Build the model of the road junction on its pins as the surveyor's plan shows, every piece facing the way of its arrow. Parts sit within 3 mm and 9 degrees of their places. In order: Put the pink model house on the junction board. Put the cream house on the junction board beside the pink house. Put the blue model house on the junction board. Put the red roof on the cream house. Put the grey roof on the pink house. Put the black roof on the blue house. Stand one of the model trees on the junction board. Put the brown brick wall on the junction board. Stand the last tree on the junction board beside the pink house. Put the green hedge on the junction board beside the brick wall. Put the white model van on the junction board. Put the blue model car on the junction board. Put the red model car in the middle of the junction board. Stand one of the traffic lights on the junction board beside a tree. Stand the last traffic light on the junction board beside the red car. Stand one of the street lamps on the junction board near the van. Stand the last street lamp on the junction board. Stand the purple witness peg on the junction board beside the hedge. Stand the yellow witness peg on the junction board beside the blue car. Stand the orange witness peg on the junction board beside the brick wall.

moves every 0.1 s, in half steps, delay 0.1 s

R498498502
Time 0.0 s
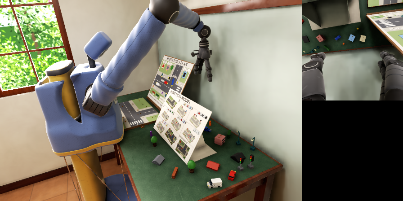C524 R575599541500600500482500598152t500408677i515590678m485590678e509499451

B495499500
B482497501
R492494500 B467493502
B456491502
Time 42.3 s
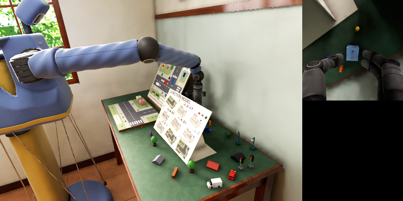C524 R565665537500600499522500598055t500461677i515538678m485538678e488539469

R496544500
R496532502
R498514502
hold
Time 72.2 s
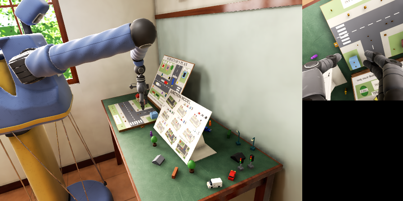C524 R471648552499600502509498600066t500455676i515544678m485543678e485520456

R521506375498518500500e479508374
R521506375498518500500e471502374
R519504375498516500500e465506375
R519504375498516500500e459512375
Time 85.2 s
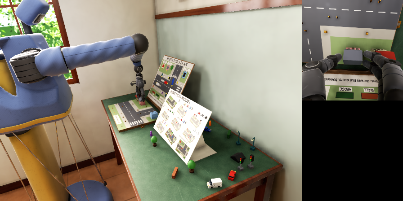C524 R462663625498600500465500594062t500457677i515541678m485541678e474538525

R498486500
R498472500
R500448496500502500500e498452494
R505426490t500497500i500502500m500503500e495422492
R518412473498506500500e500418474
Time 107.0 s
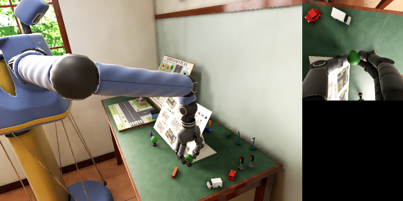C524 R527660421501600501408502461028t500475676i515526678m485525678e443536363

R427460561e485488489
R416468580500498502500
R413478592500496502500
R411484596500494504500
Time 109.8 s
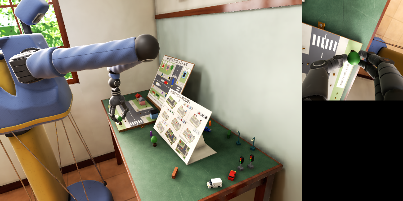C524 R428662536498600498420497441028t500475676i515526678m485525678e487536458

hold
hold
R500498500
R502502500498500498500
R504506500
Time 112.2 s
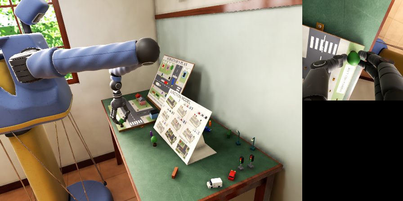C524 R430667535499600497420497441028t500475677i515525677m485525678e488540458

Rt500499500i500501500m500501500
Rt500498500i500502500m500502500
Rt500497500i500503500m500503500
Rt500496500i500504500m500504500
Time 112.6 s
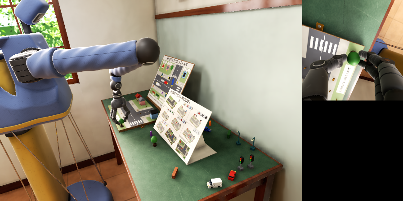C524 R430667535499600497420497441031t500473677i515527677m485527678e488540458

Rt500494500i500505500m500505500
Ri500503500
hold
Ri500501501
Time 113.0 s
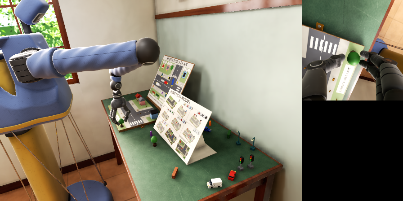C524 R430667535499600497420497441042t500466677i515531677m485532678e488540458

hold
R498488502
R498474502
R498454502
R500436500e492416493
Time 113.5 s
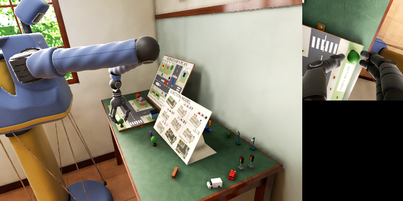C524 R430663535499600497420497441043t500466677i515532678m485532678e488538458

R507430490500504500500e487398481
R516434477498506500500t500501500i500498500e485420455
R527450456498512500500t500506500i500494500m500495500e486458415
R543466437500516500500e480476388
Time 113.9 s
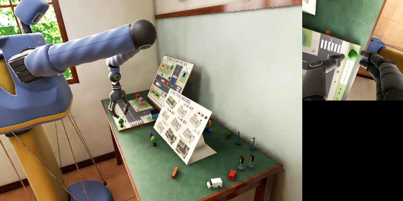C524 R432650532499600497418497443042t500467677i515531678m485532678e485521455

R554480420500520500500t500506500i500494500e476488362
R561492408500524500500m500495500e467502349
R565500403500528500500t500503499i500497499m500498500e457510346
R567506401500528498500t500501500i500499500m500498500e449516350
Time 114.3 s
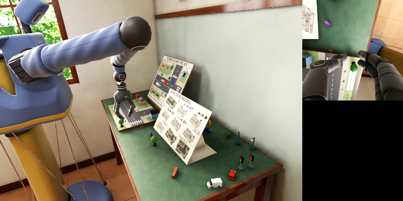C524 R444647514498600498410498457029t500474677i515524678m485526678e480518428

R568510399500528498500m500499500e442520357
R566512399498526498500e442522369
R568512401498526498500e439522381
R568512401498526498500e436524389
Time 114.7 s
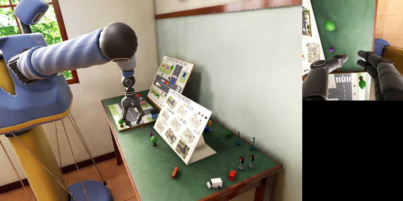C524 R461650490498600499403498478027t500474677i515524678m485524678e465523393

R568514399500528498500e431526397
R566514399500528498500e431526405
R566516399498528498500e434526413
R568514401498526496500e439526427
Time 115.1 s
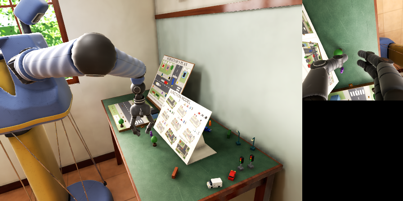C524 R473653471498600500400498495027t500474677i515524678m485524678e455526377

R568516399498526496500e441524433
R566516399498526498500e444524440
R566518399498526498500e452522450
R568520401498526498500e461520463
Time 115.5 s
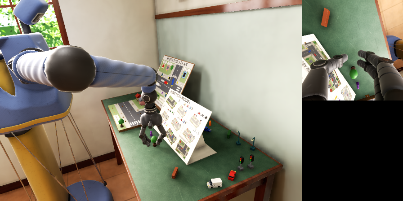C524 R488657449498600500401498515027t500474677i515524678m485524678e442531363

R565522403498526496500e464520467
R563526404498526496500e472522474
R554528418498522498500e483518483
R545534433500518498500e489528489
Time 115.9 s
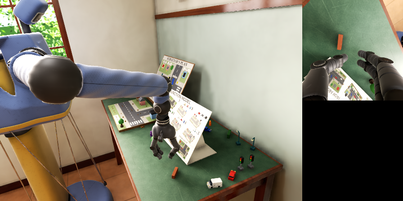C524 R502663428499600500406499533027t500474677i515524678m485524678e435535356

R533530454500514496500e491530491
R520522469498508496500e496522496
R509510485498504498500e500510498
hold
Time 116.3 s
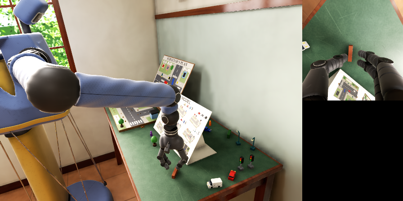C524 R508669418500600500409500541027t500474677i515524678m485524678e433540354

hold
hold
R498498502
R502512502498502500500
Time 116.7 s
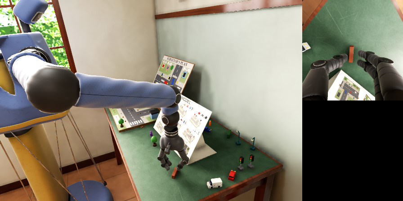C524 R508670418500600500409500541027t500474677i515524678m485524678e433540354

R506526502
R504532502500502500500
R500530502
R496518502
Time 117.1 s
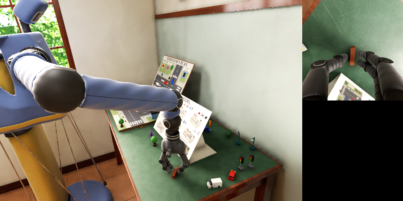C524 R510676418500600500410500543027t500474677i515524678m485524678e435541356

R498504502500500498500
hold
Rt500505500i500495500m500496500
Ri500494500
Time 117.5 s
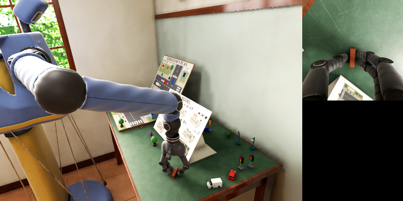C524 R510677418500600500410500543025t500476677i515523678m485524678e436542356

Rt500505500i500494500m500496500
Rt500505500i500494500m500496500
Rt500505500i500494500m500496500
Rt500505500m500496500
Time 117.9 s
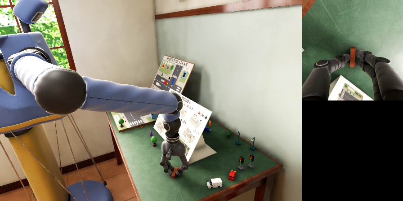C524 R510677418500600500410500543014t500482677i515516679m485519678e436542356

Rt500500499i500499499m500495500
Rt500503498i500497498m500499499
Rt500506497i500494497m500497498
Rt500509497i500493498m500496498
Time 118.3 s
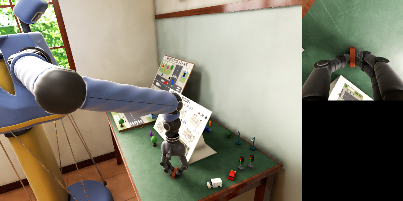C524 R510677418500600500410500543011t500482676i515515678m485517678e436542356

hold
hold
hold
R496482502
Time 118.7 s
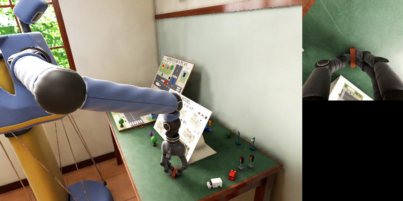C524 R510677418500600500410500543010t500484676i515515678m485517678e436542356

R494464506
R489446519500498500500
R479438537500496500500
R465440562500494500500e507482509
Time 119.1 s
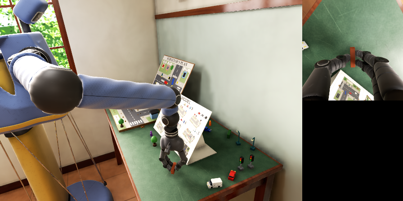C524 R507668422501600500409501541010t500484676i515515678m485517678e434540355

R454446583500492500500e517480515
R444456602500490502500e530484526
R440466612500488502500e540482533
R435476614500488502500e545490539
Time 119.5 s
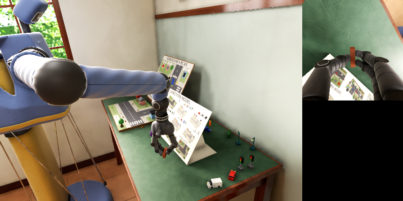C524 R498660439501600500407501536010t500484676i515515678m485517678e437537357

R435478616500488502500e551486546
R433484615500488502500e554492552
R435486616502486502500e556490558
R435488616502488502500e561492571
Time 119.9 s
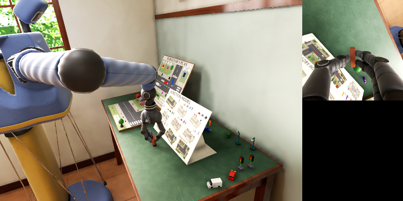C524 R485656462501600500404501528010t500484676i515515678m485517678e448534367

R435490618502488502500e564492579
R435494618500488500500e568494589
R437494616500488500500e565498593
R437494616502488502500e561498599
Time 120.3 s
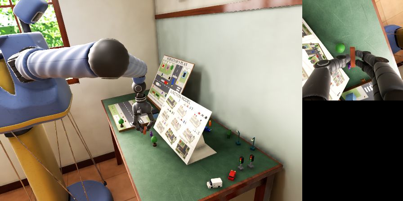C524 R471655490501600499402501518010t500484676i515515678m485517678e466531391

R437496616502488502500e558498605
R437496616502488500500e556500614
R435498616500488500500e553504620
R435498616500488502500e549502628
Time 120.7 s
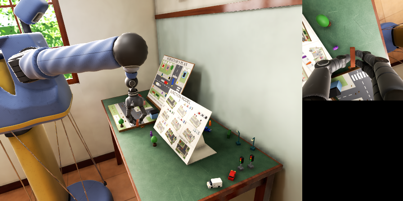C524 R460655511501600500401501510010t500484676i515515678m485517678e476530410

R435498616500488502500e540508631
R435498614502488500500e530508633
R434502611502488500500e524512630
R433498613502488500500e518508632
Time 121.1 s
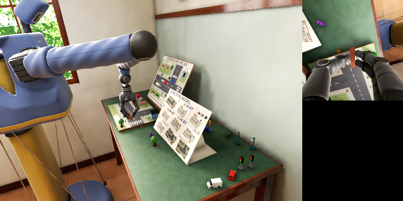C524 R447655535501600500400501502010t500484676i515515678m485517678e485531441

R432502611500488500500e510516639
R430506611500488500500e504516635
R430504611502488500500e494514634
R428506609502488500500e486518633
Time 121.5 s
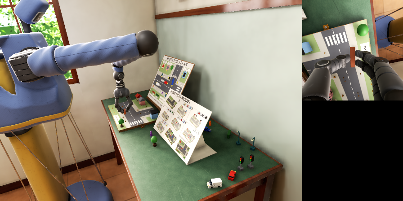C524 R433656558501600500400500493010t500484676i515515678m485517678e487533472

R428506611502488500500e480516631
R428506609500488500500
R428508609500488500500
R428512609502490500500
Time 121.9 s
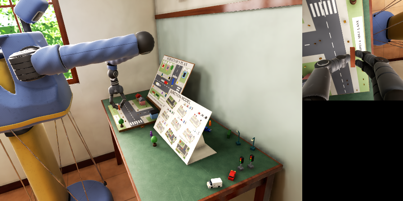C524 R417658584500600499401500483010t500484676i515515678m485517678e481536509

R430512611502490500500
R430518609502488500500e449518615
R432522603502488498500e446516608
R441526588502490498500e442488600
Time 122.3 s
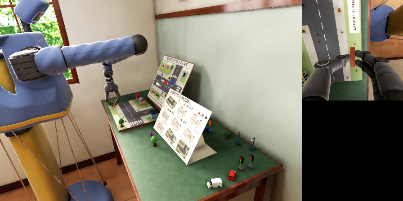C524 R404662604500600499403500476010t500484676i515515678m485517678e473540528

R453528571502492500500e452482577
R468522550e466494552
R478522528502498500500
R493508512
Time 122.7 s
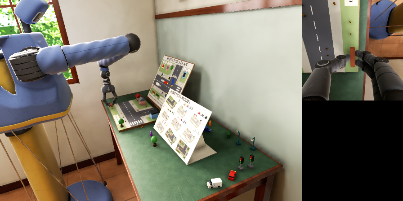C524 R395667619501600499404501472010t500484676i515515678m485517678e461538548

hold
hold
hold
hold
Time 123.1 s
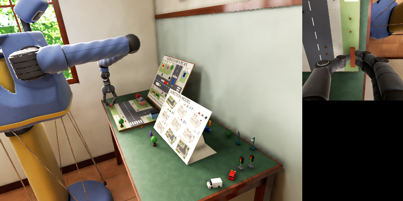C524 R395668619501600500404501471010t500484676i515515678m485517678e461539548

hold
hold
R498500498
hold
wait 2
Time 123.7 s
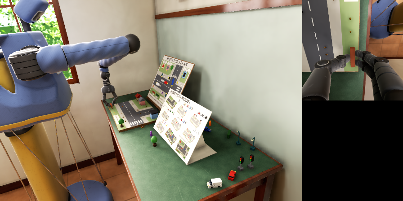C524 R395669619501600500404501471010t500484676i515515678m485517678e461540548

R506504500498500504500
R512508499496502506500
R510508499498502506500
R502506500
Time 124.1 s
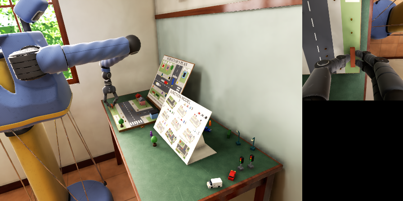C524 R397670618498600498404498472010t500484676i515515678m485517678e462541547

R498506500500500500500
R496508500t500506498i500493497m500494498
R496508500
R498508500
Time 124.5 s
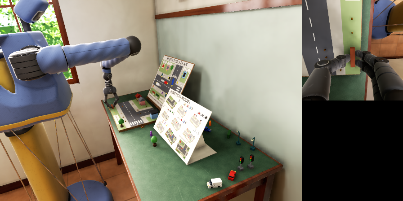C524 R397672619497600498404497472010t500483676i515514678m485517678e463542546

R498510500
R498510498
hold
hold
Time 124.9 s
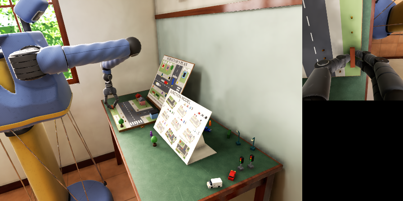C524 R397673619497600498404497472010t500483676i515514678m485517677e463544546

R498498500
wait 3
Rt500506498i500495498m500496499
Rt500503499i500498499m500498499
Rt500499500i500501500m500501500
Rt500498500i500502500m500502500
Rt500497500i500503500m500503500
Rt500496500i500504500m500504500
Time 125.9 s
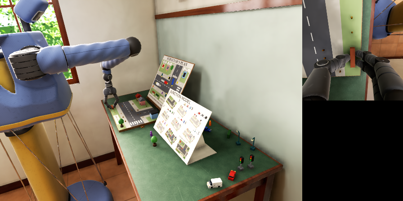C524 R397673619497600498404497472013t500481677i515516678m485519678e462544546

Rt500495500i500505500
Rt500495500i500504500m500501500
Rt500496500
R498490500t500497500
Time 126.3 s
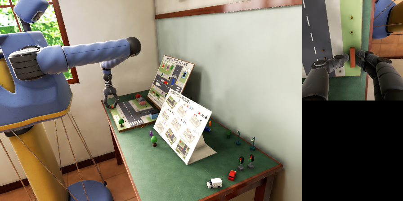C524 R397673619497600498404497472022t500476676i515521678m485522678e462544546

R500476498m500500501
R505456492t500501500
R509440483t500498500i500504500m500504500
R521438465t500490500i500512500m500512500
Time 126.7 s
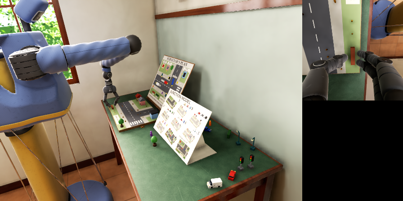C524 R397667618497600498404497472024t500475676i515522678m485522678e463541545

R534446446500498500500
R548458423i500508500
R559468406498496500500e547464405
R564478396498496500500e548466393
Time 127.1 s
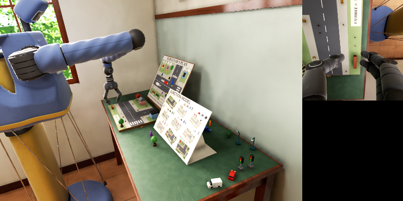C524 R406657605498600499404498471046t500465676i515533678m485533678e470532533

R564484394500496500500
R564488394
R566490395498496500500
R566492397e531482376
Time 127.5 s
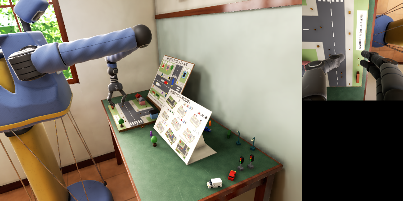C524 R420654583498600500405498469047t500465676i515534678m485534678e480527509

R566494397498496498500e526482372
R564494396e520486367
R564496394498496500500e514490363
R566494397500496500500e504488364
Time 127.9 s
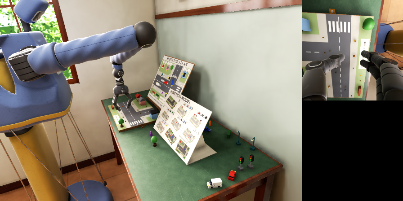C524 R434653560499600499406498466047t500465676i515534678m485534678e486523482

R566494399500496498500e498490363
R566496397e492492359
R564494396498496500500e484494364
R566494397498496500500e478496362
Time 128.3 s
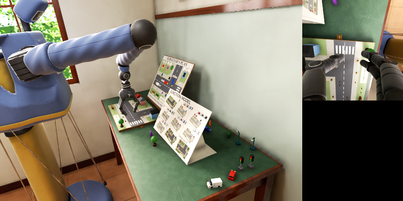C524 R448652538499600500407499464047t500465676i515534678m485534678e486521453

R566494399e472500366
R566496397500498498500e464498367
R564498396500496498500e457500371
R564498396500496498500e453502376
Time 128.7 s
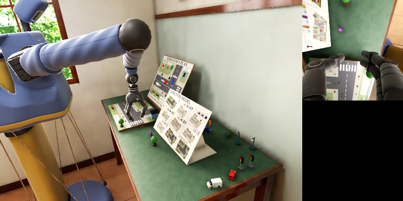C524 R462652516499600500408499461047t500465676i515534678m485534678e480520424

R564500398498496498500e452506384
R564504398498496498500e452510396
R563508402e451512404
R553514414500498498500e456516421
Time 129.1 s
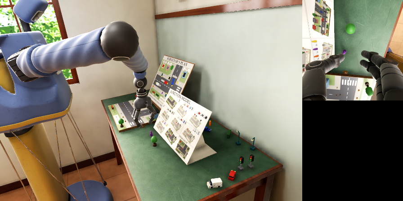C524 R476653494499600501409500458047t500465676i515534678m485534678e470521400

R543520429
R530518450498498498500
R518516467
R509506485
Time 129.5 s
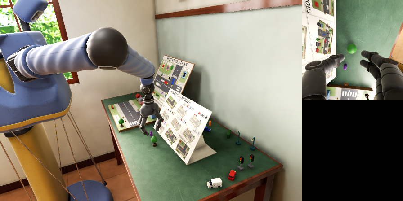C524 R485657480500600501410500457047t500465676i515534678m485534678e462524387

R502500496
hold
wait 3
R496496504
hold
